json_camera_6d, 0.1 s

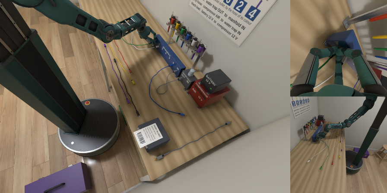R 69 -432 1024, 66 27 70, 60 38 -71, 0, tips 0 -10 149, -1 0 145, -9 5 151. Base. Camera 1432, 9 -54 -84
{"arm": {"position": [0.069, -0.432, 1.024], "rotation": [0.454, -0.887, -0.089, 0.599, 0.378, -0.706], "gripper": 0.000, "thumb": [0.000, -0.010, 0.149], "index": [-0.001, 0.000, 0.145], "middle": [-0.009, 0.005, 0.151]}, "base": [0.000, 0.000, 0.000]}

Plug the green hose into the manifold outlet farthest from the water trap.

{"arm": {"position": [0.081, -0.437, 1.025], "rotation": [0.444, -0.890, -0.103, 0.592, 0.378, -0.712], "gripper": 0.043, "thumb": [0.000, 0.019, 0.126], "index": [-0.030, -0.017, 0.112], "middle": [0.031, -0.018, 0.107]}, "base": [0.000, 0.000, 0.000]}
